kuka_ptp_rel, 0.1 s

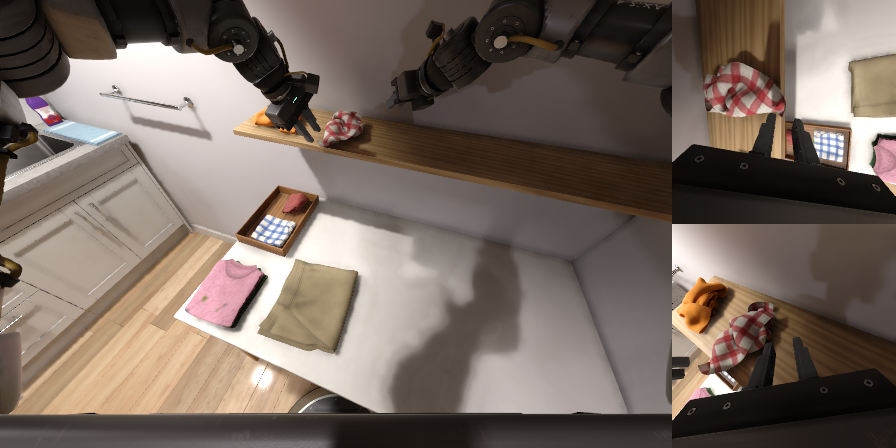R joints 118 29 -105 86 -49 -8 -51, 740 -154 1308, 74 29 -61, 36 -93 0, 26. L joints 122 13 -120 74 -43 29 -142, 687 60 1256, 32 -41 -86, -70 50 -50, 23. Torso joints 830. Base. Head 0 48. Camera 129 0 1524, 67 0 -74, 0 -100 0

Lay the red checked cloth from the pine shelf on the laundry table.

R: PTP_REL {A1 0.01, A2 0.07, A3 0.00, A4 0.06, A5 0.01, A6 -0.01, A7 0.00}
L: PTP_REL {A1 -0.46, A2 -0.37, A3 -0.07, A4 -0.39, A5 0.21, A6 -0.22, A7 -0.01}
